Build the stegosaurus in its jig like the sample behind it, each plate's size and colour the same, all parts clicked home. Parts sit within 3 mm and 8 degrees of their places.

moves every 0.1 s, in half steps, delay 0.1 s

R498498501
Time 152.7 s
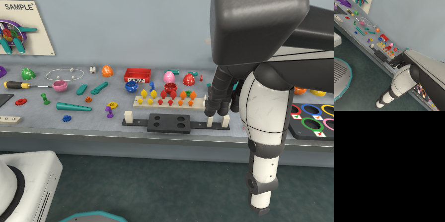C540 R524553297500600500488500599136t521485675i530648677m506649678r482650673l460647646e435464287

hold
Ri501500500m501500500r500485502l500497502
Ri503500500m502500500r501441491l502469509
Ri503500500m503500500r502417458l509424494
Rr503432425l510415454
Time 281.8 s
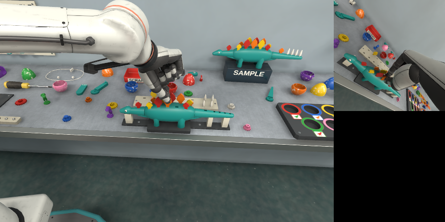C540 R500588374533594503511493599000t522557676i524575678m509564589r486561580l469560572e384520298

R500514500
R500518500
hold
hold
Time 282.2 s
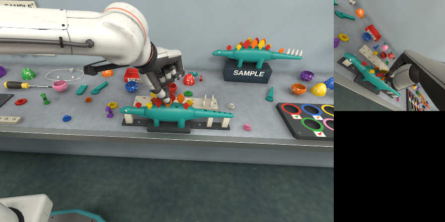C540 R500588374534594503511492599000t521557676i523576678m509564589r486561580l469560572e384520298

R500508500t504524491i505475490
R500500500t501500500i500499500
R500498500t500499500i500501500
Rt500499500i500501500
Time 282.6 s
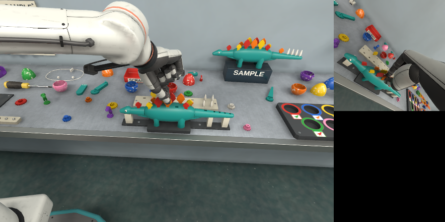C540 R500588374533594503511493599000t521554676i523577679m509564589r486561580l469560572e384520298

R500498500t500499499i500502499
R500496497t500499499i500502499
R499490496t500496500i499506500m500499506r500499502l501497503
R499482498t500495501i499507500r500497509l500498504
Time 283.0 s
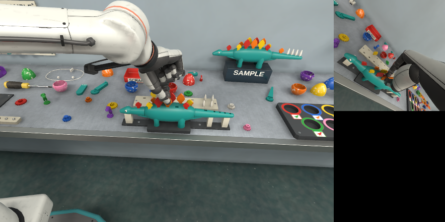C540 R500587373533594503511493599000t521552676i523580678m509563591r486561580l469559573e384520298

R495468507t500497501m500499511r500499507l501497508
R489460521i500501500m500500506r500499504l500499505
R478472553m500502505r500500503
R469496580502500499500m500500503l501500502
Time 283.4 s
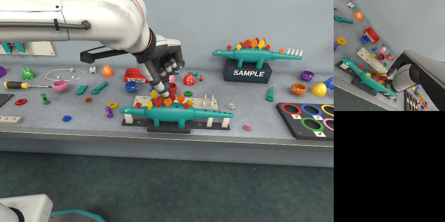C540 R498580379533594503511493599003t521549677i523584678m509563600r486558588l469556580e384520299

R465514591m499500503r500500503l501500502
R463522590r500500503l501500502
R467536587m500500502l500500503
R470550579m500499502r500499502
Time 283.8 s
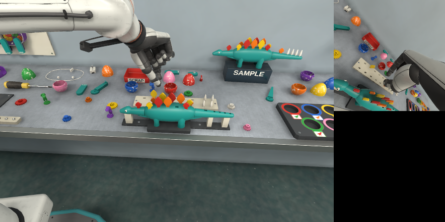C540 R491585398534594502512493599003t521549677i523584678m509563604r486558592l469556583e387521302

R471564573r500499502
R475566563l501499501
R484562538
R492550516
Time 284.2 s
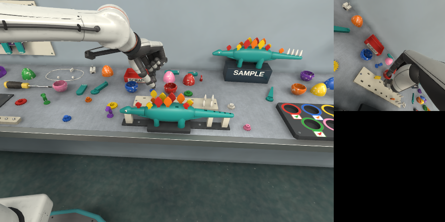C540 R486599411534594502512493599002t521549677i523584678m509562605r486557594l470555585e390522307

R497530502
hold
R499500498502500499500
hold
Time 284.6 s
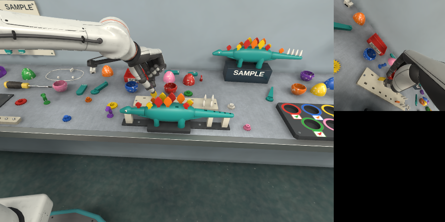C540 R486603412534594503511492599002t521549677i523584678m509562605r486557594l470555585e390522308

hold
hold
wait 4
R499514498
R499528498t500503500i500498500
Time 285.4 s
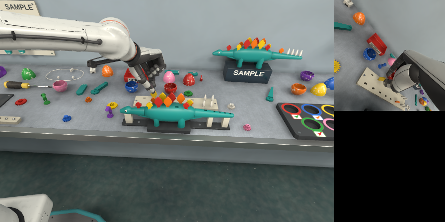C540 R486603412534594504511492599002t521549677i523584678m509562605r486557594l470555585e391522308

R499522498t500505500i500496500
Rt500505500i500496500
Rt500505500i500496500
Rt500505500i500495500
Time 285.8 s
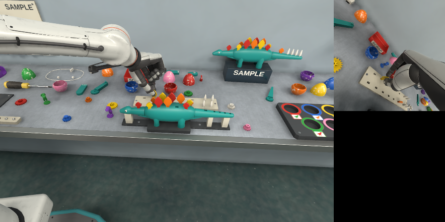C540 R486607412534594503511492599000t521554677i523580678m509562605r486557594l470555585e391522308

Rt500505500i501495500
Rt502516494i503484494m500500498r500500498l500500498
Rt504533485i506467484m500500495r500500496l501500496
R500500500t506546475i509455474r500500496
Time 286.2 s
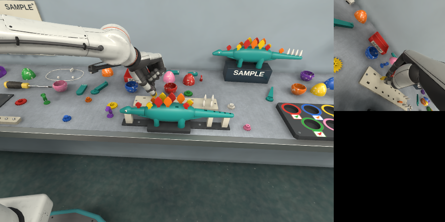C540 R486607412534594503511492599000t521557677i523577678m509562604r486557592l470555584e391522308

Rm500500495r500500496l501501496
Rt506546476i508455474m500500496r499500496l501501496
Ri509455474m500500496r499500496
Rt507545476m500500496r500501496l500501497
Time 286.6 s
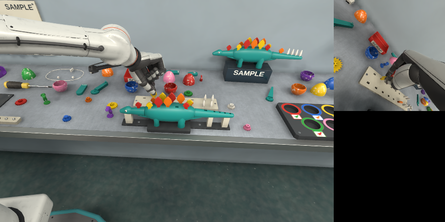C540 R486607412534594503511492599000t521558676i524577678m509562597r486557587l470556578e391522308

Rm500500496r500501496l500501497
R499496498m500500496r500501496l500501497
R499484498m500500496r499501497l500501497
R499466498
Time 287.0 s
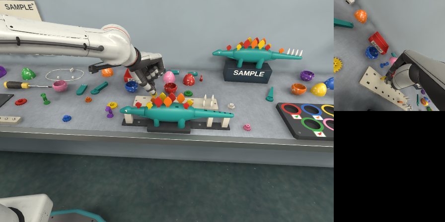C540 R486607412534594503511492599000t521558676i523577678m509562593r486558582l470558574e391522308

R500440497m500501497r500502498l500501498
R503420490
R515416470
R531430448m500501499r499502499l500501500
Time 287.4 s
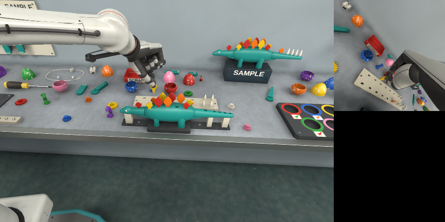C540 R487593410535594504511492599000t521558676i523577678m509563589r486560580l469559572e389521305

R539440434
R542444427
R543446425
R545450424
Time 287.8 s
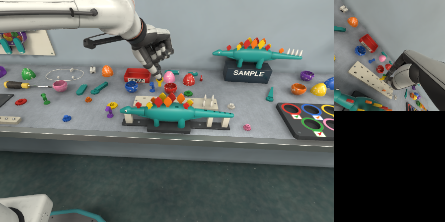C540 R495580396534594504511491599000t521558676i523577678m509564589r485561579l468560572e388521302

R545460419
R541478417
R535508424
R526538442498500501500
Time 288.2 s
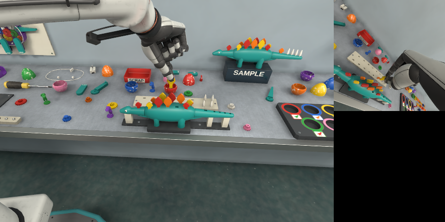C540 R505573379534594505511491599000t521558676i523577678m509564589r485561579l468560572e389521300

R515554468
R504552489
R499532498
hold
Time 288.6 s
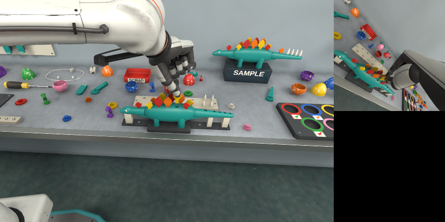C540 R508583373534594504511492599000t521558676i523577678m509564589r485561579l468560572e390521300

hold
hold
hold
R500500500504500502500
R502502499506500501500
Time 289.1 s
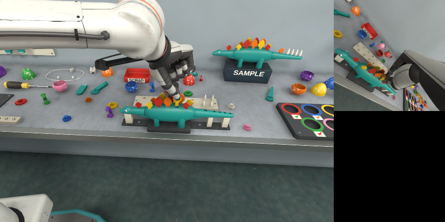C540 R508584373534594504511491599000t521558676i523577678m509564589r485561579l468560572e390521300

R502506499503500500500
R498506501
R497508500
R497508500
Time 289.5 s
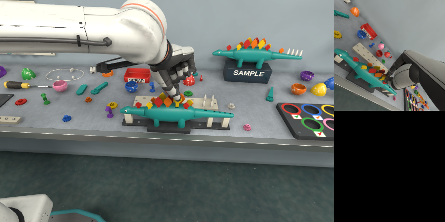C540 R508585373533594506511490599000t521558676i523577678m509564589r485561579l468560572e390521300

R499508498
R498510501
R498510501
R497508500
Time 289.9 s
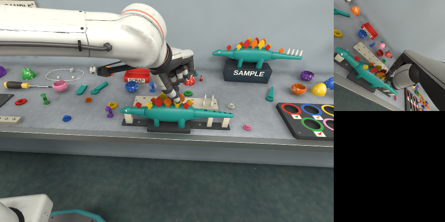C540 R508587373533594506511489599000t521559676i523577678m509564589r485561579l468560572e390521300

R499510498
R500512500t509545477
R500516500
R500518500
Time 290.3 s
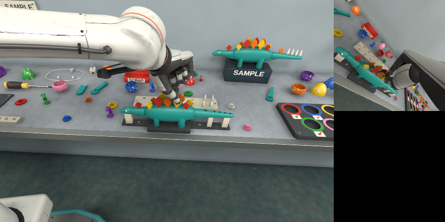C540 R508588373534594507511489599000t521559676i523577678m509564589r485561579l468560572e390521300

hold
R500518500
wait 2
R500508500t504524491i504475490
R497498500t500501500i500499500
R498496501t500499500i500501500
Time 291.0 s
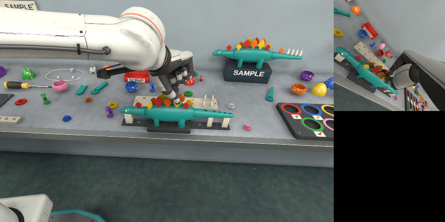C540 R508588373534594507511489599000t521558676i523578678m509564589r485561579l468560572e390521300

Rt500499499i500501499
R499496498t500499499i500502499
R498494497t501499500i500502500
R498488497t501494500i499505500m500498506r500498505l501497503
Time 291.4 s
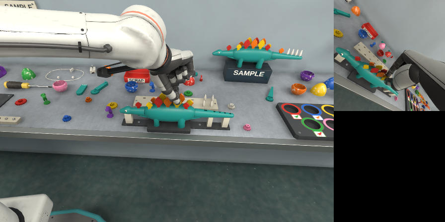C540 R508587373533594506511490599000t520555676i523580678m509564589r485561579l468560572e390521300

R499484498i499505500m500500506l500498504
R504470512t500496500m500499506r500497509l501497508
R515462532i500500501m500497507r500499506l501499505
R528476565497500500500i500498500m500497507r500500505l501500502
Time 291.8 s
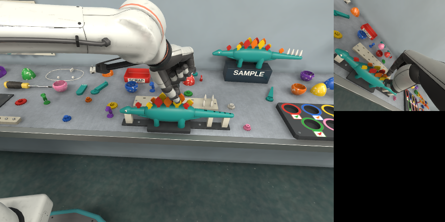C540 R509582374533594506511489599003t521550676i522585678m509563596r486558587l469556579e392521301

R539502589496500498500i500498500m500498506r500500503l501500502
R543534591m500500503r500499504
R542558576500502497500m500501503r500500503l500500502
R538582559r500500502l500500503
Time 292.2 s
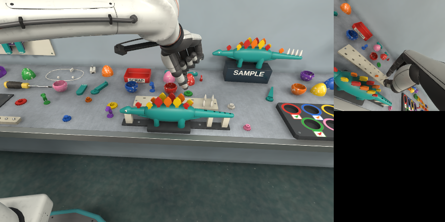C540 R517585391533594503511493599001t521549676i522584678m509560603r486557592l469556582e406526310

R532592541m500501502r500500501
R520586522
R507570509l501499501
R500538500
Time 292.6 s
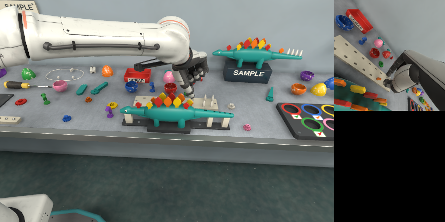C540 R523604399533594503512492599002t521549676i522584678m509561605r486557594l469556584e413530315

R499512498
hold
hold
R497514500
